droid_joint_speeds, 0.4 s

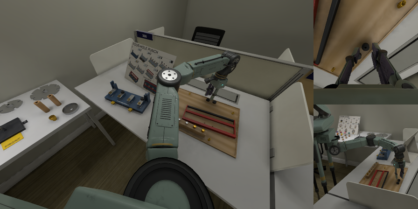R joints -12 98 91 67 -98 -92 15, 817 -232 58, 0 0 -100, 94 34 0, 34. Torso joints 566. Base. Head 12 48. Camera 233 16 544, 65 14 -74, 21 -98 0

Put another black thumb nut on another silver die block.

[-0.02, -0.09, 0.03, 0.04, 0.07, 0.06, -0.02, 0.72, 0.000, 0.000, 0.000, 0.000, 0.00, 0.00]
